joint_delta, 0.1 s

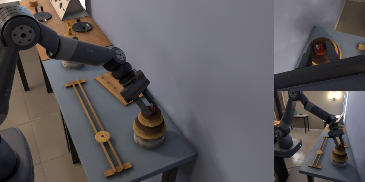R joints -6 37 83 -55 50 -85, 619 -78 1041, 40 -59 -70, -83 -56 0, 37. Torso joints 527. Base. Camera 239 -704 1745, 35 68 -65, 90 -43 3

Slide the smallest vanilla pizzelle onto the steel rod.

R497494501503505497500 B500500500
